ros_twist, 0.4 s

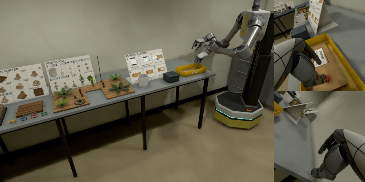R 605 -51 921, 50 0 -87, 77 47 44, 27, tips 14 21 134, 16 81 135, 7 47 80, -11 44 72. L 580 293 852, 21 -22 -95, -77 -63 -3, 18, tips 15 -27 134, 17 -75 136, 7 -47 73, -11 -41 65. Base. Camera 709 2234 1530, 25 -85 -47, -97 -25 -5

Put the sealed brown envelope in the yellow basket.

right_twist: {linear: {x: 0.000, y: 0.001, z: 0.000}, angular: {x: 0.00, y: 0.00, z: 0.00}}
right_gripper: {position: 0.027}
right_thumb: {thumb_x: 0.000, thumb_y: 0.000, thumb_z: 0.000}
right_index: {index_x: 0.000, index_y: 0.000, index_z: 0.000}
right_middle: {middle_x: 0.000, middle_y: 0.000, middle_z: 0.000}
right_ring: {ring_x: 0.000, ring_y: 0.000, ring_z: 0.000}
left_twist: {linear: {x: -0.072, y: 0.049, z: 0.153}, angular: {x: -0.23, y: -0.18, z: -0.46}}
left_gripper: {position: 0.029}
left_thumb: {thumb_x: -0.001, thumb_y: 0.005, thumb_z: 0.001}
left_index: {index_x: 0.000, index_y: -0.005, index_z: 0.000}
left_middle: {middle_x: 0.000, middle_y: -0.002, middle_z: 0.015}
left_ring: {ring_x: 0.000, ring_y: -0.004, ring_z: 0.007}
cmd_vel: {linear: {x: 0.000, y: 0.000}, angular: {z: 0.000}}
